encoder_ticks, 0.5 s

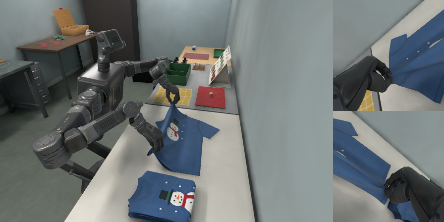R joints 93 90 -72 142 -113 77 -120, 381 -323 118, 0 1 -100, 99 -11 0, 0, tips 17 43 122, 22 58 125, 4 57 125, -12 53 122, -27 54 109. L joints 97 41 -78 133 -121 95 -98, 426 96 118, -1 0 -100, -99 11 1, 0, tips 16 -44 122, 20 -59 125, 4 -57 125, -12 -53 122, -28 -54 109. Torso joints 181. Base. Camera 511 -1007 747, -9 84 -53, 99 11 1
3104,3078,1224,3662,764,2921,682,0,17,43,122,22,58,125,4,57,125,-12,53,122,-27,54,109,3148,2510,1165,3563,670,3132,930,0,16,-44,122,20,-59,125,4,-57,125,-12,-53,122,-28,-54,109,181,0,0,2048

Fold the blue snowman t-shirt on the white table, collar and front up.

3141,3056,1273,3638,832,2976,657,0,20,68,109,20,41,118,5,48,121,-12,53,122,-27,54,109,3188,2503,1200,3541,730,3153,910,0,19,-69,109,20,-41,118,5,-50,121,-12,-53,122,-28,-54,109,181,0,0,2048
